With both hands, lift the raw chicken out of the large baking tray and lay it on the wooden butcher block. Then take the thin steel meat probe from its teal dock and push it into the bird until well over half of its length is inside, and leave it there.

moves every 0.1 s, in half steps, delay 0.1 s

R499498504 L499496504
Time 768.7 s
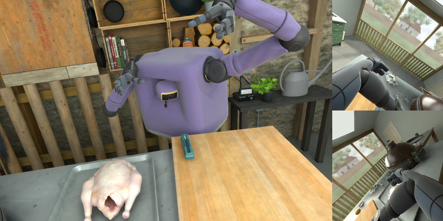C523 R459564466559521422419509441082t517489604i526592607m507592607e410611535 L526510401419536453445480581083t517511604i526408607m507408607e610531452

R501492504e519510498 L501492504
R501478504e552518496 L501478506e505470515
R501462504e572510499 L503460507e507446526
R501448506e574496497 L502446509e506432528
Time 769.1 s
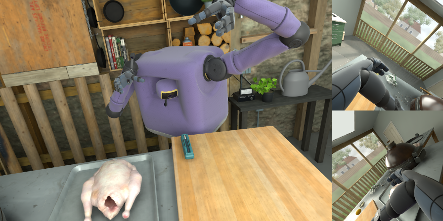C523 R459561466559521422419509441082t517489604i526592607m507592607e416613534 L526507401419536454445480581083t517511604i526408607m507408607e610528454

R499444506e573482493 L501442506e503430527
R500450502e562478496 L500450502e502436521
R500456500e553476503 L498456502e501444516
R498458502e554476505 L498458502e501444515
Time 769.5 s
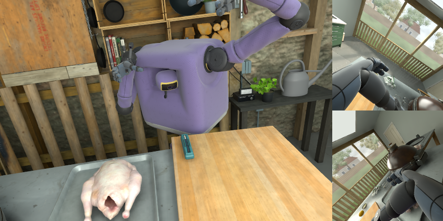C523 R459549467559522422419509441082t517489604i526592607m507592607e431609533 L526496402419536453445480581083t517511604i526408607m507408607e611514459

R497462504e558478508 L497462504e501446513
R500474502e559484512 L497472504e502456511
R500490502e549498508 Le501476506
Re526504501 L500498502
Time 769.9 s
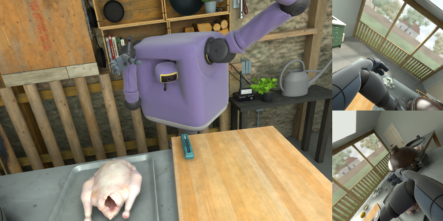C523 R459543467559522422419509441082t517489604i526592607m507592607e443604534 L526489402419536453445480581083t517511604i526408607m507408607e612503462

hold
hold
hold
R496508497496498507500t500508501i500492500m500492500e472506517 L522516494502500500500
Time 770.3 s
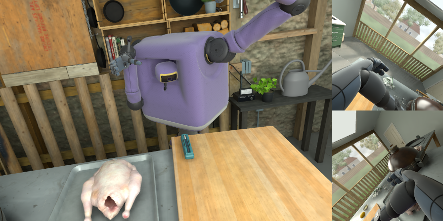C523 R459544466559522422419509442082t517489604i526592607m507592607e446605535 L526490401419536454445480581083t517511604i526408607m507408607e612502462

R492524490494496517500t500511501i500488500m500488500e442510535 L544540483506500501500
R487536483493496523500t500508501i500488500m500488500e429510547 L557560473508498502500
R486540481492496527500t500506500i500495500m500495500e429506549 L559570471510498500500
R484542480492494529500t500502500i500499500m500501500e431500549 L547580471514498501500
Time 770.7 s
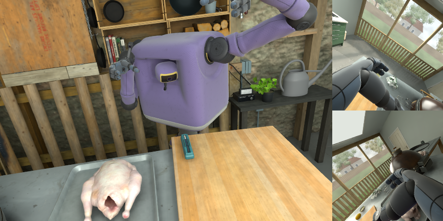C523 R457550463558527423421495439066t517499606i526580607m507580607e437607541 L536500396419537455444476579083t517511604i526408607m507408607e617515458

R484542480494494529500t500509501i500496500m500498500e448500544 L528586471516498501500
R483542482492494529500t500501500i500499500m500500499e465500540 L508592471518498502500
R486544481492494529500t500508500i500494500m500497500e472502535 L494596472520496502500
R484546480492496529500t500499500i500499500m500499500e475500532 L481598476522496502500
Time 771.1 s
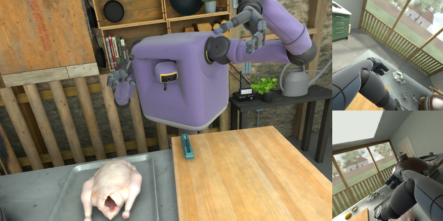C523 R453560458554535424427475436059t517504606i526579606m507579606e425607551 L540520389419541459444465575083t517511604i526408607m507408607e615543447

R485544483492496529500t500498500 L469596481522496502500
R485542483494494529500 L460592484522496502500
R486544481494494529500 L454590484522496502500
R484542478492494529500 L450586486524496503500
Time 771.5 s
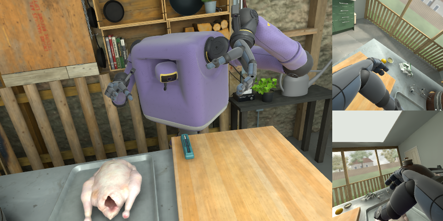C523 R450570453549543424438456435059t517503606i526577607m507577607e420607557 L533542384419546464443452566083t517511604i526408607m507408607e611552444

R486544479492494529500 L441586488524498503500
R486544481492496529500 L435582491522498502500
R486544481492496529500 L432580494522498502500
R486544481494494529500 L429578496524496503500
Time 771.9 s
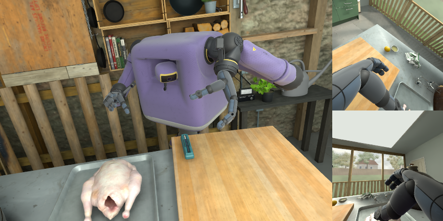C523 R447581448541549423452440436059t517503606i526578607m507578607e416605560 L520561381419550471443439555083t517511604i526408607m507408607e601561438

R486542481494494529500 L429576498524496503500
R486544481492494529500 L425574499526496503500
R486542481492494529500 L422570500526496503500
R488544481494494529500 L422570502526496503500
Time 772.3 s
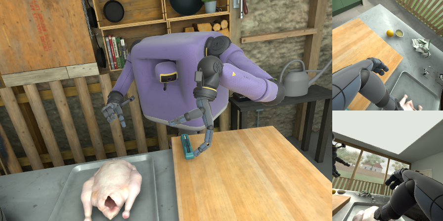C523 R443591443534553422470428437059t517503606i526578607m507578607e414604560 L504579379418553479443429541083t517511604i526408607m507408607e585572434

R488544479494496529500 L422568504526496503500
R486544479492496529500 L419564508527496506500
R486542479492494529500 L416564509530496504500
R488542481492494527500 L414562513530496504500
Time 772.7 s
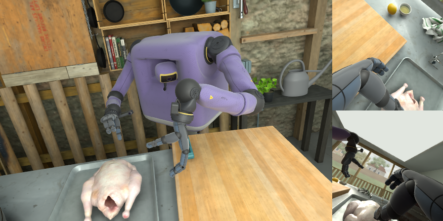C523 R440602438524556421490420441059t517503606i526578607m507578607e414603558 L486594380417554488445420523083t517511604i526408607m507408607e567579433

R487542483494496527500 L415556515530496504500
R489538485495496524500 L427548516528496504500
R492528488496496520500 L442536513522496502500
R497514495498498512500 L468520508512498502500
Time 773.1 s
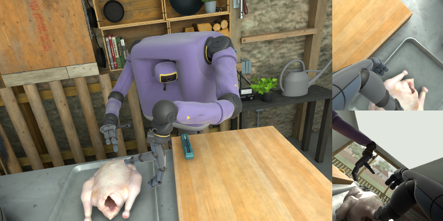C523 R437611434517556419508418444059t517503606i526578607m507578607e416603554 L469607383416554498446416503083t517511604i526408607m507408607e549581434

hold
R502496502
hold
L502498502
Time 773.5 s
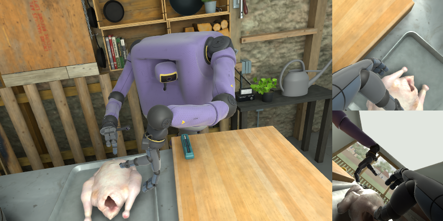C523 R437612433516556419511417445059t517503606i526578607m507578607e417603553 L466608383415553499447415500083t517511604i526408607m507408607e544581434

hold
R500496502 L502496502
R499494504 L503494505
hold
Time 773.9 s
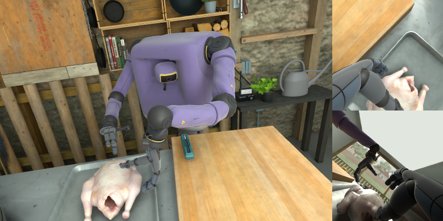C523 R437612433516556419511417445059t517503606i526578607m507578607e417603553 L466608383415553499447415500083t517511604i526408607m507408607e544581434

hold
R502496502
hold
R502500500 L497506504
R503508496 L494522507500498502500
R504516493498498500500 L490540510
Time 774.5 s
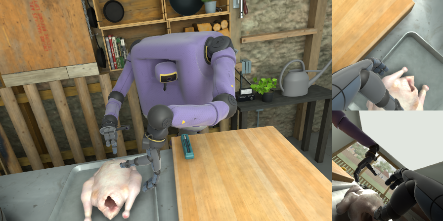C523 R437612433516557419511417444059t517503606i526578607m507578607e417603553 L466608383415553499447415500083t517511604i526408607m507408607e544581435

R504522489 L487552512501498504500
R507522487500498500500 L483550511500498508500
R507518485 L480540508499498514500e496516511
R506508481 L475524503500498520500
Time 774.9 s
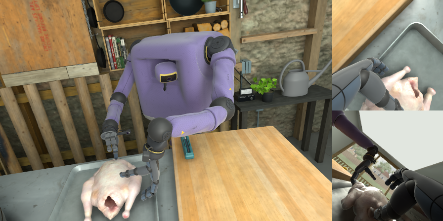C523 R438617430517556419511417445059t517503606i526578607m507578607e420604550 L463619385413550498450413499083t517511604i526408607m507408607e543586438

R504504478 L469510500499500526500
R504500478 L469502500498500528500
R504498482 L474500499499500524500
R505498487 L478500499500500520500
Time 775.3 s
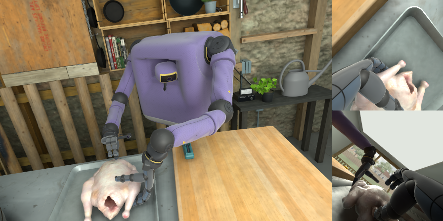C523 R439619425517556419511417445060t517502606i526578607m507578607e424603545 L456623384406533497467406500083t517511604i526409607m507409607e542589440

R505498487 L480500500499500516500
R502496490t500502500 L487500501500500512500i500499500m500499500
hold
Rt500504500 Li500498500
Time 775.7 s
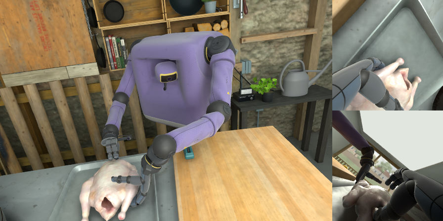C523 R440619422517556419511417445062t517500605i526578607m507578607e425602542 L453623383402522497478402500083t517511604i526409607m507409607e541590441

Rt500505500 Lm500498500
hold
Rt500502501i500495500m500495500 Lt500496502i500504500m500499500
hold
Ri500495500m500495500 Lt500494501
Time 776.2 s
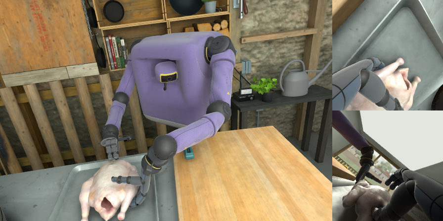C523 R440619422517556419511417445060t517500605i526575607m507575607e426602542 L453623383402522497478402500083t517510605i526409607m507409607e541590442

Rt500501500i500495500m500495500 Lt500494501i500504500m500499500
Rt500501500i500495500m500495500 Li500504500
Ri500495500m500495500 Li500499500m500498500
Ri500495500m500495500 Li500499500
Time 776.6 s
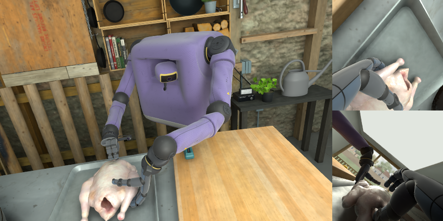C523 R440619422517556419511417445055t517499605i526569607m507569607e425602542 L453623383402522497478402500077t517503606i526411607m507411607e541590442

Ri500495500m500495500
Ri500495500m500495500
Ri500495500m500495500 Lt500501500i500503500m500501500
Ri500495500m500495500 Lt500492502i500509501m500505501
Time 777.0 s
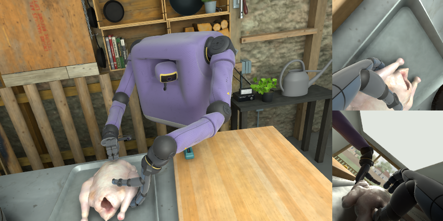C523 R439619422517556419511417445049t517499605i526563607m507563607e426602542 L453623383402521497479402500078t517503606i526410607m507410607e541590442

Ri500495500m500495500 Lt500481502i500517501m500509501
Ri500495500m500495500 L494496507t500475502i500520501m500510501
Ri500495500m500495500 Lt501480500i500518501m500508501
Ri500495500m500495500 Lt501486497i500518499m500508500
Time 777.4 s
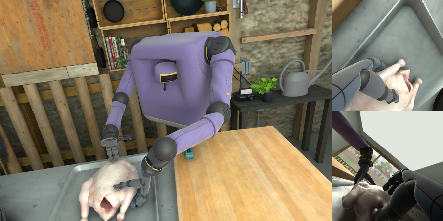C523 R439619422517556419511417445043t517499605i526557607m507557607e425602542 L453624383402522497478402500051t517484609i526417608m507417608e541591442

Ri500495500m500495500 Li500518499m500508500
Ri500495500m500495500
Ri500495500m500495500 Lt500486495i500528495m500519498
Ri500495500m500495500 Lt500479492i500532494m500523497
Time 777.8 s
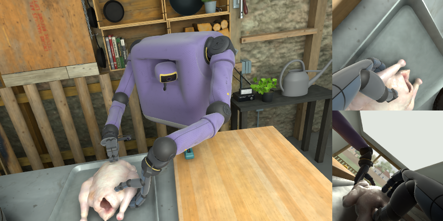C523 R439619422517556419511417445037t517499605i526552607m507552607e425602542 L453624383402522497478402500047t518481607i526418607m507418607e541591442

Ri500499500m500494500 Lt500479492
Ri500500499m500493499 Li500527495m500518498
Rt500513501i500492496m500495498
Rt500524500i500486493m500492496
Rt501533497i500481489m500489494
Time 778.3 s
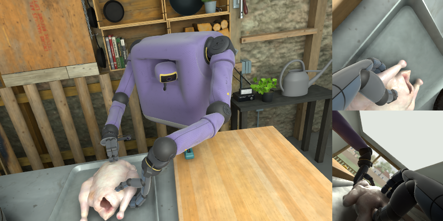C523 R439619422517556419511417445035t517499605i526549607m507549607e425602542 L453625383403522497478403500043t519481606i526422607m507422607e541591442

Rm500490495
Rt501528498i500486493m500493497
hold
Lt497480493
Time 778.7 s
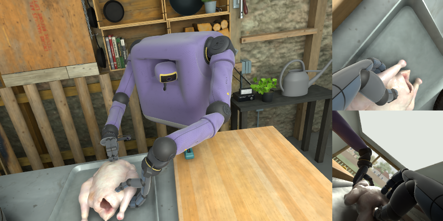C523 R439618422517555418511416446028t517503606i526547605m507547605e426602542 L453625383403523497477403500042t520480605i526423607m507422607e541591442

hold
R504492499 L493476507
R504478499 L492460509
R504456499 L492440509
R508440500 L492424511t496482494i500526494
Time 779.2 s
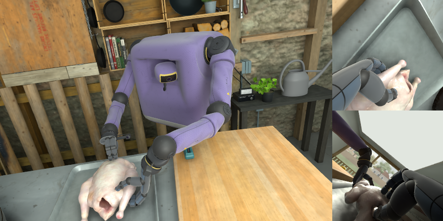C523 R439616422517555418510417446028t518502606i526546605m507546605e425602543 L453622383403523497477403500040t520478605i526423607m507423607e541590441

R508440500 L492422511
R508448500t499529497i500490495m500495498 L492432511t495487496i500526494m500517497
R506464499 L490446508
R506482499 L490462510
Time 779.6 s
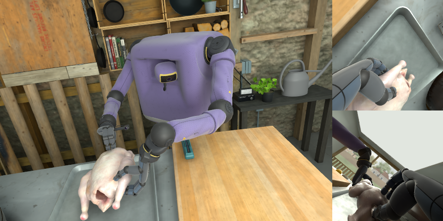C523 R439605422517555418510416446027t520502606i526545604m507545604e419598543 L453611383403523497477403499036t520476604i526424607m507424607e542588439

Rt497529497 L492474511
Lt500484495i500524495m500515498
hold
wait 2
Rt495529497
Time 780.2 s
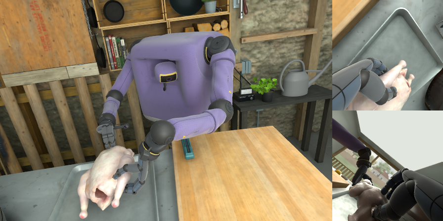C523 R439604422517555418510416446026t520502606i526545605m507545605e418598543 L453610383403523497477403500036t521475604i526424606m507424606e543588439

hold
hold
Re498492489
hold
Ri500491496e500492490
